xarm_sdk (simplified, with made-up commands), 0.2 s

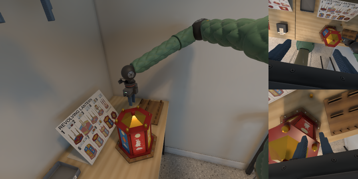R 666 -432 248, 0 1 -100, -6 -100 -1, 31. L 737 -65 747, 0 0 -100, 0 -100 0, 110. Base. Camera 350 162 710, 39 -79 -48, -92 -39 -9
right.set_servo_cartesian([666.2, -431.7, 248.2, -179.6, 0.0, -3.3])
right.set_gripper_position(240)
left.set_servo_cartesian([736.6, -65.0, 747.2, -179.9, 0.1, 0.0])
left.set_gripper_position(850)
base.move(0.0, 0.0, 0.0)

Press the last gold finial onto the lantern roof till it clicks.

right.set_servo_cartesian([715.6, -441.2, 227.9, -180.1, -0.1, 2.9])
left.set_servo_cartesian([738.4, -64.5, 746.0, -179.9, 0.2, 0.0])
